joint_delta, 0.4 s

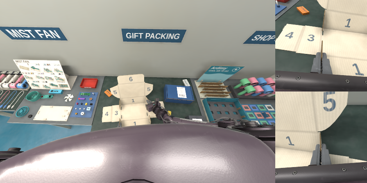R joints 11 42 -77 87 30 -16 56, 443 -134 874, 78 29 -56, 27 -95 -12, 2. L joints -10 31 -85 86 70 -19 40, 265 121 863, 83 -2 -55, 1 -100 5, 2. Torso joints 945. Base. Head -6 60. Camera 117 -7 1639, 49 -5 -87, -10 -99 0

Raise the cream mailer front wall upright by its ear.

R565516574542217367645498 L534556561646356272448499 B500500500 E500500
